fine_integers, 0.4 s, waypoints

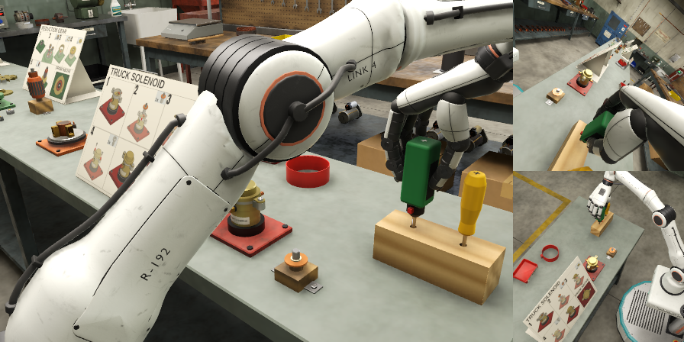R 646 -182 170, -1 1 -100, 19 98 1, 36, tips 22 39 176, 29 96 178, 5 96 178, -18 90 173, -39 93 155. Base. Camera -64 -349 499, 75 51 -42, 55 -84 -4
64560,-18228,16979,-2977,-31125,-179,3582,2189,3866,17598,2928,9584,17800,529,9573,17807,-1754,9017,17274,-3940,9332,15522,0,0,0

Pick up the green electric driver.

64586,-18277,18428,-2980,-31123,-149,2133,2453,6830,16669,2906,7821,17299,567,8472,17411,-1755,8955,17276,-3925,9313,15519,-11,13,1
